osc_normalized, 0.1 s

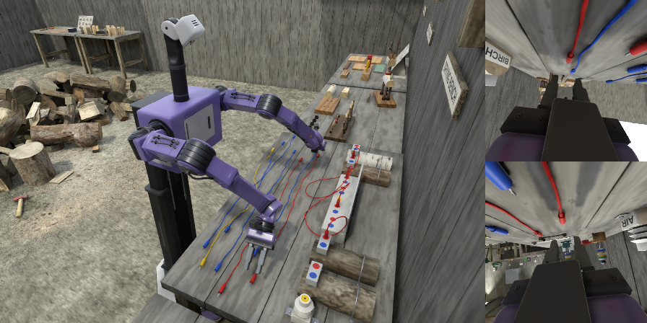R 532 -322 63, 8 -78 -62, 100 10 0, 31. L 499 556 63, -2 79 -62, -100 -3 0, 31. Base. Camera 821 -894 883, -41 74 -53, 88 47 -2

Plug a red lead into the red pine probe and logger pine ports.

[0.004, 0.021, -0.056, 0.000, 0.000, -0.028, 0.53, 0.001, -0.005, -0.063, 0.000, 0.000, 0.000, 0.53, 0.000, 0.000, 0.000]
